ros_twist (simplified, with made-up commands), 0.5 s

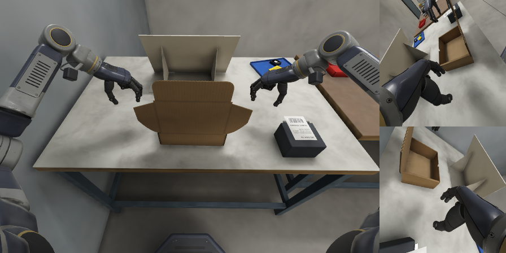R 580 -278 920, 0 -1 -100, 48 88 -1, 64, tips 15 7 124, 24 87 125, 6 87 125, -10 40 66, -21 39 60. L 568 228 933, 0 -1 -100, -27 96 -1, 61, tips 15 -9 124, 24 -84 125, 6 -84 125, -10 -40 66, -21 -39 59. Base. Head 0 50. Camera 111 0 1326, 64 0 -77, 0 -100 0

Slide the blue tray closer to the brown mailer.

right_twist: {linear: {x: 0.002, y: -0.048, z: 0.000}, angular: {x: 0.01, y: 0.00, z: -0.27}}
right_gripper: {position: 0.065}
right_thumb: {thumb_x: 0.000, thumb_y: 0.000, thumb_z: 0.000}
right_index: {index_x: 0.000, index_y: 0.000, index_z: 0.000}
right_middle: {middle_x: 0.000, middle_y: 0.000, middle_z: 0.000}
right_ring: {ring_x: 0.000, ring_y: 0.000, ring_z: 0.000}
right_little: {little_x: 0.000, little_y: 0.000, little_z: 0.000}
left_twist: {linear: {x: 0.000, y: 0.006, z: 0.001}, angular: {x: 0.00, y: 0.00, z: 0.01}}
left_gripper: {position: 0.061}
left_thumb: {thumb_x: 0.000, thumb_y: 0.000, thumb_z: 0.000}
left_index: {index_x: 0.000, index_y: 0.000, index_z: 0.000}
left_middle: {middle_x: 0.000, middle_y: 0.000, middle_z: 0.000}
left_ring: {ring_x: 0.000, ring_y: 0.000, ring_z: 0.000}
left_little: {little_x: 0.000, little_y: 0.000, little_z: 0.000}
cmd_vel: {linear: {x: 0.000, y: 0.000}, angular: {z: 0.000}}
head: {pan: 0.00, tilt: 0.00}
